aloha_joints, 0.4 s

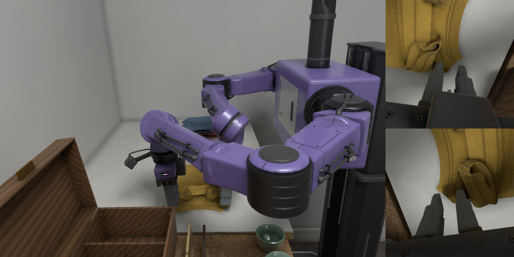R joints 89 -18 89 81 49 112 61, 330 197 837, 7 -4 -100, 1 -100 4, 22. L joints 88 54 90 109 59 108 20, 468 199 838, -7 -5 -100, 0 100 -5, 22. Torso joints 642. Base. Camera 364 848 1289, 6 -93 -36, -100 -4 -5
[1.539, 0.945, 1.574, 1.895, 1.024, 1.893, 0.344, 0.23, 1.552, -0.312, 1.550, 1.409, 0.854, 1.960, 1.069, 0.24, 0.642, 0.000, 0.000, 0.000]

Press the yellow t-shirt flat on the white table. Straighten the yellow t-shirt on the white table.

[1.614, 0.927, 1.554, 1.896, 1.006, 1.979, 0.318, 0.23, 1.575, -0.292, 1.601, 1.436, 0.861, 1.963, 1.080, 0.24, 0.642, 0.000, 0.000, 0.000]
